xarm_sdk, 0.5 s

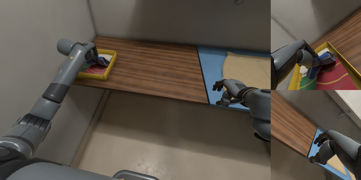R 514 -279 118, 25 0 -97, 97 0 25, 50, tips 17 13 124, 27 80 125, 6 80 125, -13 40 67. L 703 384 97, 30 -2 -95, -95 -1 -30, 0, tips 17 -35 125, 24 -51 125, 6 -51 126, -14 -43 56. Base. Head 11 50. Camera 125 15 547, 62 13 -77, 20 -98 0
right.set_servo_cartesian([514.2, -279.0, 118.2, 165.6, -0.1, 90.1])
right.set_gripper_position(447)
right.move_thumb(16.6, 13.3, 123.8)
right.move_index(26.6, 80.0, 124.6)
right.move_middle(5.6, 80.4, 124.6)
right.move_ring(-13.1, 40.4, 66.9)
left.set_servo_cartesian([703.4, 384.3, 97.4, -162.3, -1.2, -89.6])
left.set_gripper_position(0)
left.move_thumb(16.6, -35.5, 125.2)
left.move_index(23.8, -51.3, 125.2)
left.move_middle(5.6, -51.3, 125.7)
left.move_ring(-13.6, -42.9, 56.2)
base.move(0.0, 0.0, 0.0)
head.move(11.4, 50.4)

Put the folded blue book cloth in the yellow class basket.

right.set_servo_cartesian([514.2, -278.9, 118.2, 165.6, -0.1, 90.1])
right.set_gripper_position(445)
right.move_thumb(16.5, 13.4, 123.8)
right.move_index(26.4, 79.4, 124.4)
right.move_middle(5.6, 79.7, 124.9)
right.move_ring(-13.1, 40.4, 67.0)
left.set_servo_cartesian([689.3, 384.7, 82.3, -165.2, -1.1, -89.9])
left.move_thumb(19.5, -62.7, 115.2)
left.move_index(22.7, -38.2, 120.1)
left.move_middle(5.6, -39.7, 119.6)
left.move_ring(-13.4, -42.7, 56.2)
